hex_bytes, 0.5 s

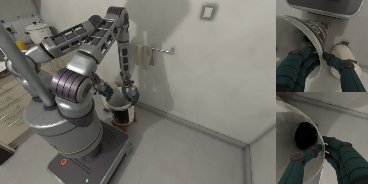R -92 982 896, 11 99 5, 95 -9 -31, 0, tips 0 -12 231, 37 7 234, 0 13 234, -37 6 234. L -368 984 982, 26 96 7, -92 23 31, 0, tips 0 14 231, 37 -16 233, 0 -11 234, -37 -17 234. Camera 1507, -2 69 72, 100 4 0

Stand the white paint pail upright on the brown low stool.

7EE8028B3800800804FFB80080080080080080080080080080080080081881E8AB801801803FFF800800800800800800800800800800800800
